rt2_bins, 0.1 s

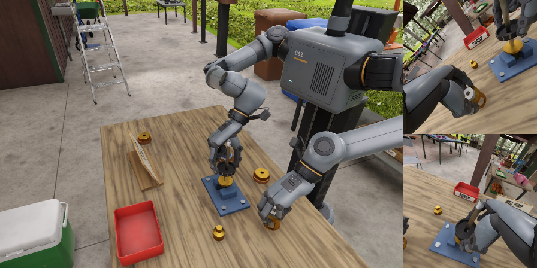R 584 95 116, 5 31 -95, 96 -28 -4, 33, tips 15 13 123, 26 79 125, 6 45 64, -13 42 57. L 548 269 66, -1 0 -100, -100 8 1, 38, tips 16 -20 123, 26 -75 125, 6 -74 124, -14 -42 56. Base. Camera 947 520 625, -45 -68 -58, -84 54 1

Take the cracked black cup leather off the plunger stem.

0 128 128 142 128 128 128 208 128 128 128 128 128 128 128 128 128 128 128 128 128 128 128 128 128 128 194 128 128 128 128 128 128 128 128 128 128 128 128 128 128 128
